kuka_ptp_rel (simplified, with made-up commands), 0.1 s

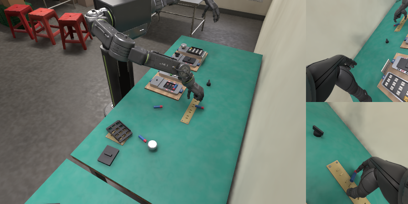R joints 93 16 -118 74 76 -34 42, 621 -8 54, -2 -2 -100, 86 52 -3, 33, tips 13 8 105, 13 71 106, 5 36 62, -8 33 55, -18 33 50. L joints -63 64 91 126 89 -81 10, 328 465 264, 0 0 -100, -100 0 0, 81, tips 13 10 103, 18 -89 104, 3 -90 105, -11 -90 102, -24 -88 86. Torso joints 694. Base. Camera 985 -664 763, -50 48 -72, 69 73 0

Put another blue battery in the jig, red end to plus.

R: PTP_REL {A1 -1.65, A2 -1.62, A3 1.17, A4 -4.47, A5 2.53, A6 -0.56, A7 -3.98}
R: GRIP(38.6)
